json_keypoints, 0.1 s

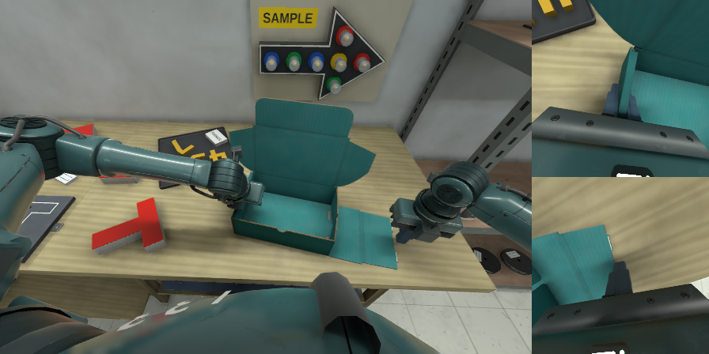R 445 -225 28, 8 0 -100, 1 -100 0, 0. L 469 170 25, 49 1 -87, 0 -100 0, 9. Base. Head 15 46. Camera 107 21 508, 67 18 -72, 26 -97 0
{"right": {"points": [435.3, -225.1, 147.3, 444.9, -215.3, 27.6, 445.0, -235.3, 27.7]}, "left": {"points": [409.2, 168.9, 129.0, 468.6, 155.2, 24.6, 468.5, 184.1, 24.7]}, "base": [0.0, 0.0, 0.000], "head": [0.262, 0.803]}

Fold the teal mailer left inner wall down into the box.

{"right": {"points": [434.9, -225.1, 146.5, 444.7, -215.2, 26.9, 444.8, -235.6, 26.9]}, "left": {"points": [406.1, 174.4, 130.5, 465.5, 141.5, 25.9, 465.2, 209.6, 26.5]}, "head": [0.260, 0.802]}
